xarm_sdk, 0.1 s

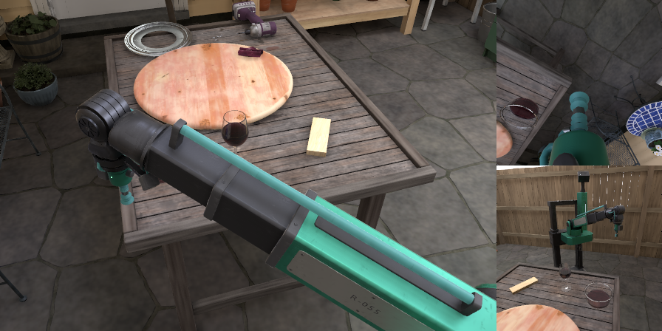R 691 28 283, 0 1 -100, -3 100 1, 40. Camera 220 409 869, 36 -65 -67, -88 -48 -1
arm.set_servo_cartesian([690.7, 27.7, 283.3, 179.7, 0.0, -178.5])
arm.set_gripper_position(850)

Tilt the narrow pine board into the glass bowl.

arm.set_servo_cartesian([679.7, -24.6, 276.2, 180.1, 0.2, -177.5])
